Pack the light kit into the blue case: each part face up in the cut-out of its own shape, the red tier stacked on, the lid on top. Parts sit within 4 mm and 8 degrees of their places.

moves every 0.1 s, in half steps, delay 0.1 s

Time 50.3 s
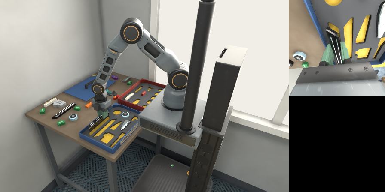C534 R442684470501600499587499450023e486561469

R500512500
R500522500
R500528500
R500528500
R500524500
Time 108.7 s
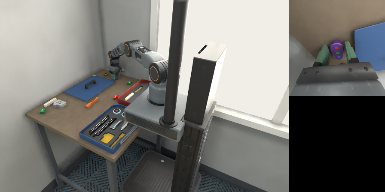C534 R442696609500600500441500419036e483608545

hold
R500498500
R500490500
R500476498
R501456490500506500500
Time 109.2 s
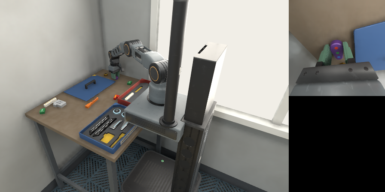C534 R442693609500600500441500419034e483606545

R503440479500514500500
R510442458500524500500
R515456435500536498500
R518476413500550498500
R521490394498562500500
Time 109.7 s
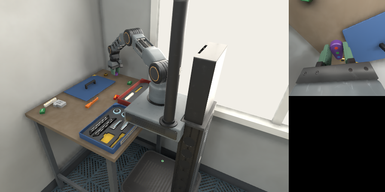C534 R444681597500600501424500435034e484581537

R526498385498566500500
R526500385498566500500
R526500383498568500500
R526500383500568498500
R524500385500566498500
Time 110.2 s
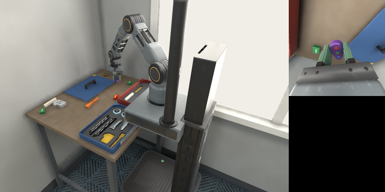C534 R451680565500600500400500494034e486563523

R523502390498564500500
R521502404498556500500
R517500423498546500500
R511500448498532500500
R508500469500518500500
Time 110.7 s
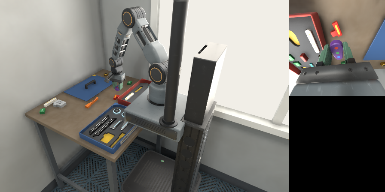C534 R456680538500600500412500547034e486555512

R502500488500508500500
hold
R500500500
hold
B499500500
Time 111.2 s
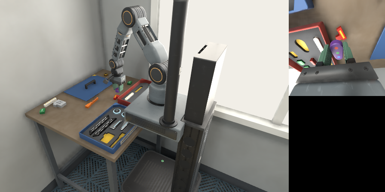C534 R457680536500600500413500550034e486554511

B491500500
B477500500
B463500501
B453500501
B448500501
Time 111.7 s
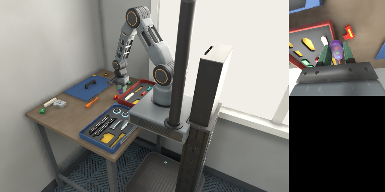C534 R467680530500600500413500550034e499554504

B449500501
B455500501
B467500500
B483500500
hold
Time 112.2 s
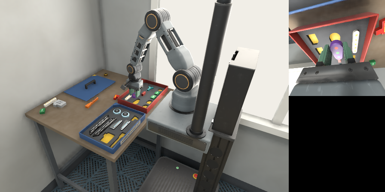C534 R488680518500600500413500550034e517554493

hold
hold
hold
hold
hold
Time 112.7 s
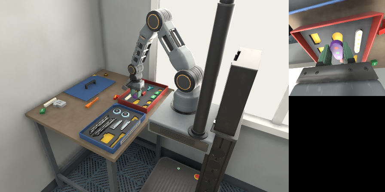C534 R487680518500600500413500550034e517554493

hold
hold
hold
R498506502498502500500
R498516502
R498528502
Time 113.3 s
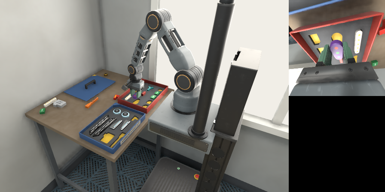C534 R487682518500600499414500550034e516556495

R500536500
R500536500
R500532500
R500524500
R500516500
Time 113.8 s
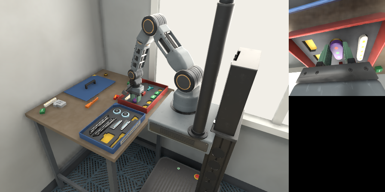C534 R487691519500600499414500550034e511562499

R500510500
R500506500
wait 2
R500500500
hold
R500500500500500500510
R500500500500500500508
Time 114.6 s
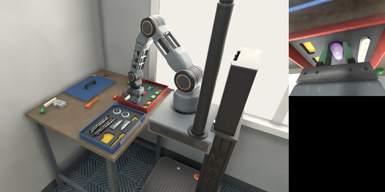C534 R487692519500600499414500550034e510563500

hold
hold
R500498500
R500490500
R500478500
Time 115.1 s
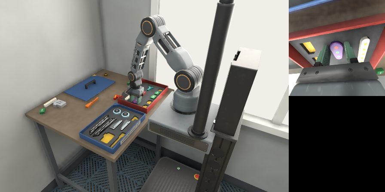C534 R487691519500600499414500550042e511562499

R493464505500498500500
R481456511500494500500
R462466519500488500500
R442484530500482500500
R421496543500476500500
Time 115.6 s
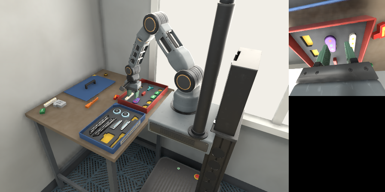C534 R477683524500600499408500540042e512560497

R410500551500470500500
R410500549500470500500
R417500544500474500500
R438500533502480502500
R459502524502486502500
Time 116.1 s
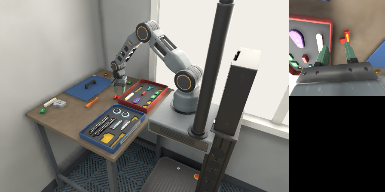C534 R457683536500600499402500519042e503572501

R478502513
R491502505500498500500
hold
R500500500
hold
hold
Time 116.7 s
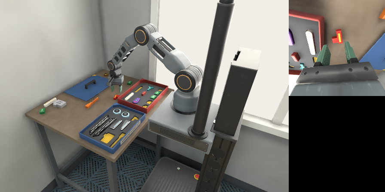C534 R454684538500600500401500515042e502574502

hold
R500506500
R498514500500502502500
R498526500
R500534500
R500538500
R500538500
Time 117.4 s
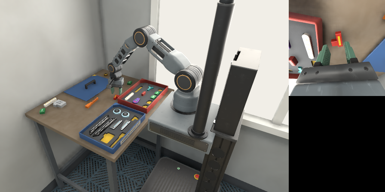C534 R453691538499600500401499516042e500579503

R500528500
R500516500500500500460
R500508500500500500460
R502504500500500500460
R500500500
